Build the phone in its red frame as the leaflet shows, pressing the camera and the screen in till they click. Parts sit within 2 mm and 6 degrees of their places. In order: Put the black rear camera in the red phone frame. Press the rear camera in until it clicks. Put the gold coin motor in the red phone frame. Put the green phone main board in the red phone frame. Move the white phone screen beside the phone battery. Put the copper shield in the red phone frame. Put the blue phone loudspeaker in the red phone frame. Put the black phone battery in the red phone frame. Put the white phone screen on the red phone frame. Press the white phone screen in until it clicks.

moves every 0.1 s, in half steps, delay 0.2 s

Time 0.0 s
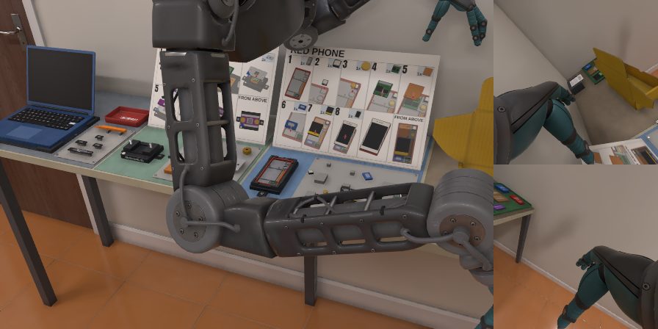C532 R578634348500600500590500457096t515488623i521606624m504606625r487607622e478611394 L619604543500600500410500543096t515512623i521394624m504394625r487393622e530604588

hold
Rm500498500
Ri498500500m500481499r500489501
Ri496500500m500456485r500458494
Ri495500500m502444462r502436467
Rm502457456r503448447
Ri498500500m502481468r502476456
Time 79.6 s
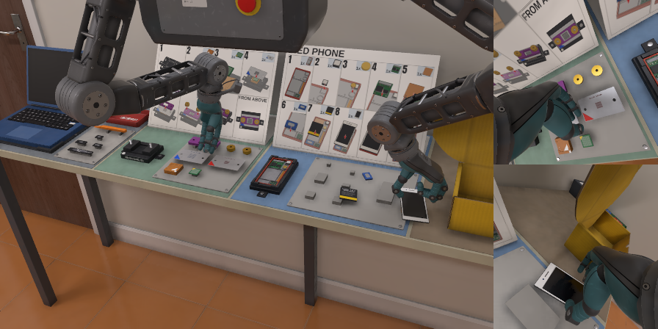C532 R587680484488599503597513481039t515509616i515584616m506543574r490540566e609573430 L462671547475578442493439421015t515468624i521438626m504438625r488437622e405606495

R500512500
R498510500
R498510500
hold
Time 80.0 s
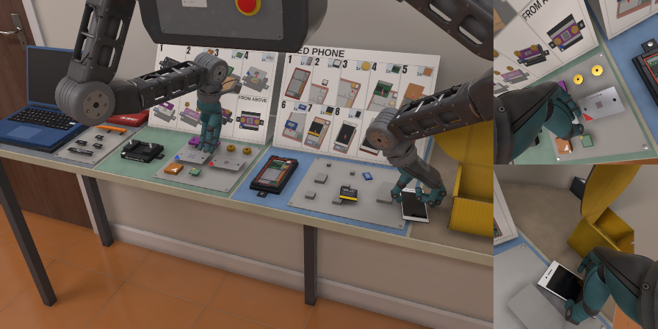C532 R587683484488599504597513481039t515509616i515584616m506543574r490540566e607575430 L462671547475578442493439421015t515468624i521438626m504438625r488437622e406606495

hold
Ri501501502
Ri501502502
hold
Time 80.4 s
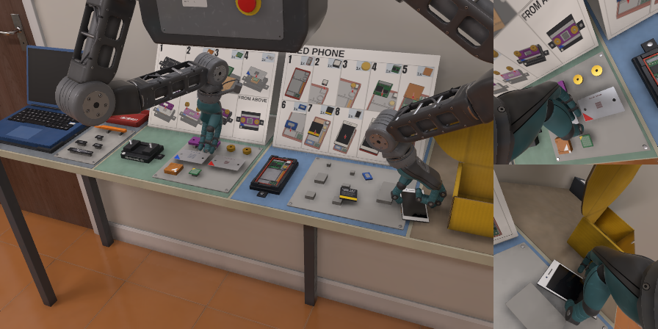C532 R587684484489599504597512481039t515509616i515584615m506543574r490540566e606576429 L462671547475578442493439421015t515468624i521438626m504438625r488437622e406606495

Ri501502502
R496510501t501505493i501496493
R496514501
R496514501t501505493i501495493
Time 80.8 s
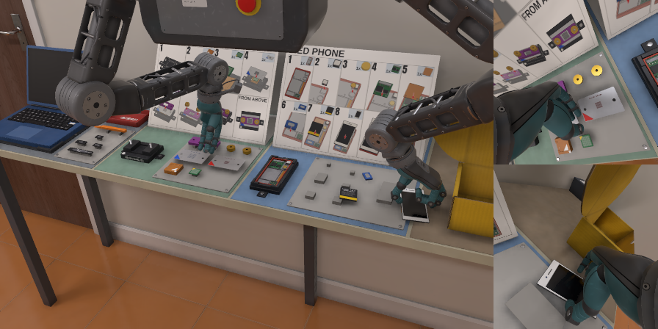C532 R587684484489599503597511480039t515509616i515584616m506543574r490540566e606576429 L462671547475578442493439421015t515468624i521438626m504438625r488437622e406606495

Rt500500501i499499500
Rt500502502i500496502m500500499
Rt500503502i500494501m500500497r500500497
R498504500t500504501
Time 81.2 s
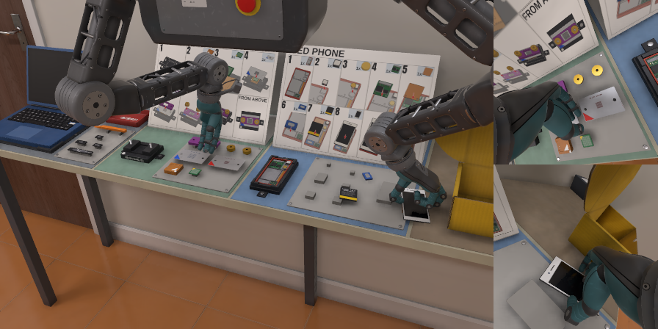C532 R587685484488599504597512481034t516513609i516581609m506543574r490540566e606577429 L462671547475578442493439421015t515468624i521438626m504438625r488437622e405606495

Rt500505500m500500497r500500497
Rm500500497r500500497
hold
Rm500500497r500501498
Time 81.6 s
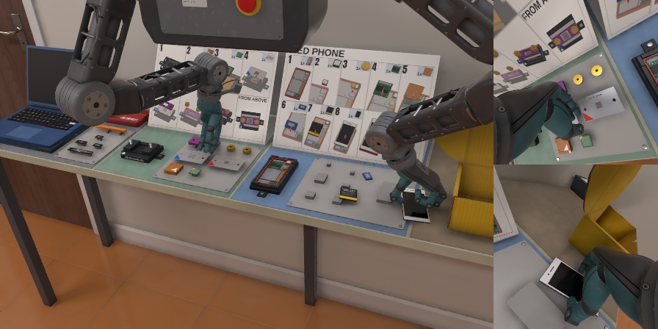C532 R587685484488599504597513481034t515513611i515580610m506544571r490540563e606577429 L462671547475578442493439421015t515468624i521438626m504438625r488437622e405606495

R498502500
R498494500
R494484501
R485474505500502500500
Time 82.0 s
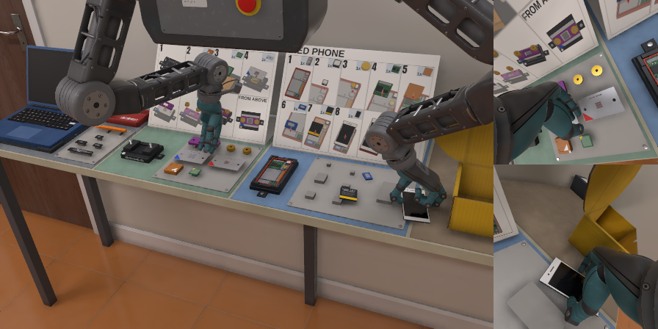C532 R587685484488599504597513481034t515513611i515580610m506544568r490541560e606577429 L462671547475578442493439421015t515468624i521438626m504438625r488437622e406606495

R471468512498506498500t500506499i501494499m500501499r500501499
R441470527499508496500e467540499
R414476539499510496500t500508498i501493498m500500497r500501497
R400484547497510495500m500500497
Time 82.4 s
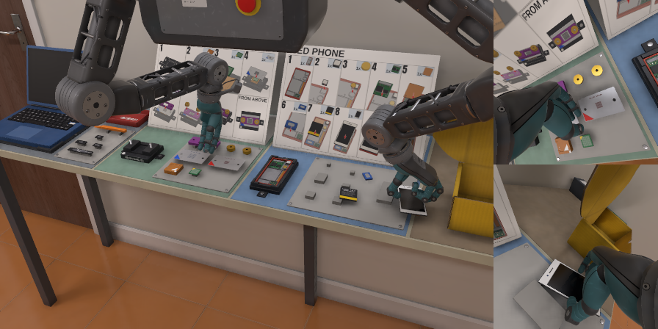C532 R584681485488599504597512479033t515513611i515580611m506544567r490542560e606576429 L462671547475578442493439421015t515468624i521438626m504438625r488437622e405606495

R398490546497512493500
R398496546497512493500m500501498r500501498e406586528
R398500546499510496500e394578529
R398502548499510496500e369568522
